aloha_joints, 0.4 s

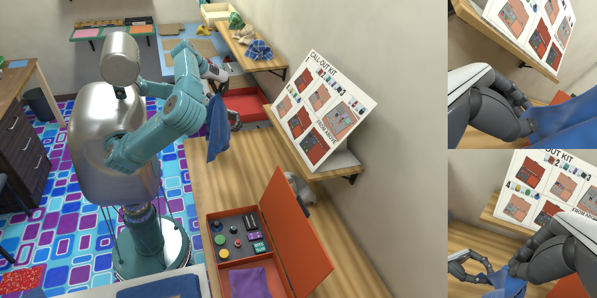R joints 143 24 -89 107 95 -87 106, 431 -21 464, 8 30 -95, 96 -26 0, 0, tips 14 39 125, 21 46 124, 4 47 125. L joints 52 42 -56 106 114 -19 33, 493 8 259, -24 -97 -7, -97 24 0, 12, tips 15 -33 125, 21 -60 126, 4 -60 125. Torso joints 297. Base. Camera 234 -949 1012, 17 73 -66, 97 -23 0
[0.903, 0.733, -0.976, 1.845, 1.983, -0.335, 0.582, 0.12, 0.015, -0.033, 0.125, 0.021, -0.060, 0.126, 0.004, -0.060, 0.125, 2.494, 0.421, -1.560, 1.876, 1.666, -1.514, 1.857, 0.00, 0.014, 0.039, 0.125, 0.021, 0.046, 0.124, 0.004, 0.047, 0.125, 0.297, 0.000, 0.000, 0.000]

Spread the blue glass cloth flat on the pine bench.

[0.897, 0.734, -0.970, 1.845, 1.988, -0.340, 0.575, 0.12, 0.015, -0.033, 0.125, 0.021, -0.061, 0.126, 0.004, -0.060, 0.125, 2.494, 0.421, -1.560, 1.875, 1.667, -1.515, 1.858, 0.00, 0.019, 0.070, 0.111, 0.018, 0.029, 0.115, 0.005, 0.037, 0.120, 0.297, 0.000, 0.000, 0.000]
